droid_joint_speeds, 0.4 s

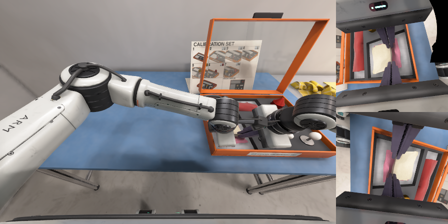R joints 81 81 -89 134 67 -74 -33, 399 -318 49, 34 0 -94, 94 -2 34, 2. L joints 90 -11 -100 88 66 -59 13, 402 -237 50, 30 -41 -86, -94 1 -34, 3. Torso joints 344. Base. Head 0 48. Camera 149 0 471, 67 0 -74, 0 -100 0

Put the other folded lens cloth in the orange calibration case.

[0.02, -0.03, 0.02, -0.02, 0.09, -0.08, -0.03, 0.81, -0.01, 0.00, 0.03, 0.00, 0.07, -0.01, -0.03, 0.82, 0.000, 0.000, 0.000, 0.000, 0.00, 0.00]
